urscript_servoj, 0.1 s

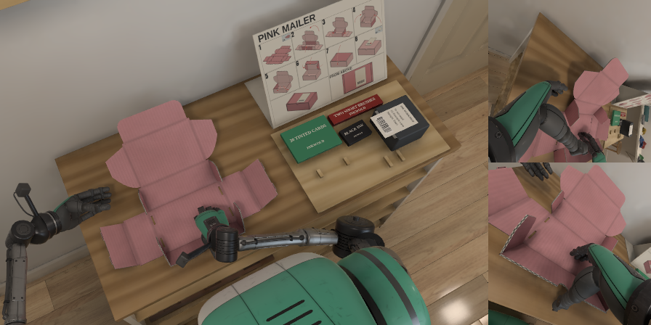R joints 40 23 -62 122 8 -101 67, 402 -2 820, -5 1 -100, 100 -3 -5, 96, tips 16 -12 123, 21 106 124, 4 105 125, -12 107 122, -28 105 102. L joints 66 54 -65 72 129 -59 50, 583 191 910, -20 -97 -13, -68 4 73, 96, tips 15 19 119, 21 -113 120, 4 -114 121, -12 -114 117, -28 -111 97. Torso joints 227. Base. Camera 38 93 2004, 39 -21 -90, -46 -89 1
servoj([0.6931, 0.4017, -1.0745, 2.1379, 0.1394, -1.7674, 1.1690]) # right
rq_move(0) # right
set_thumb([0.016, -0.012, 0.123]) # right
set_index([0.021, 0.106, 0.124]) # right
set_middle([0.004, 0.105, 0.125]) # right
set_ring([-0.012, 0.107, 0.122]) # right
set_little([-0.028, 0.105, 0.102]) # right
servoj([1.1557, 0.9488, -1.1366, 1.2577, 2.2529, -1.0338, 0.8649]) # left
rq_move(0) # left
set_thumb([0.015, 0.019, 0.119]) # left
set_index([0.021, -0.113, 0.120]) # left
set_middle([0.004, -0.114, 0.121]) # left
set_ring([-0.012, -0.114, 0.117]) # left
set_little([-0.028, -0.111, 0.097]) # left
set_torso([0.227])
set_base([0.000, 0.000, 0.0000])

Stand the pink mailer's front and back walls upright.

servoj([0.6881, 0.4003, -1.0624, 2.1139, 0.1743, -1.7582, 1.1572]) # right
set_index([0.021, 0.107, 0.124]) # right
set_middle([0.005, 0.108, 0.126]) # right
servoj([1.1537, 0.9238, -1.1535, 1.2291, 2.2635, -1.0021, 1.0146]) # left
set_ring([-0.012, -0.114, 0.118]) # left
set_base([0.000, 0.000, 0.0001])
